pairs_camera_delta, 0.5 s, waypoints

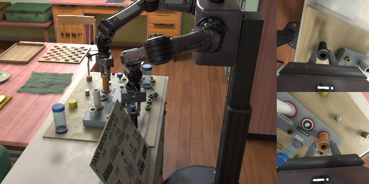R -177 -81 1770, 1 88 48, -59 -38 71, 47. L -22 100 1528, 0 87 49, -99 6 -10, 34. Base. Camera 922, 0 -87 -49

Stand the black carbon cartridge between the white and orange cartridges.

R: position x=+50 y=-39 z=-33 rotation rx=+0.3 ry=-0.1 rz=+0.1 | L: position x=-20 y=-45 z=-2 rotation rx=+0.1 ry=+0.1 rz=-0.2 grip=-6 | base forward=+0 left=+0 turn_left=+0.0
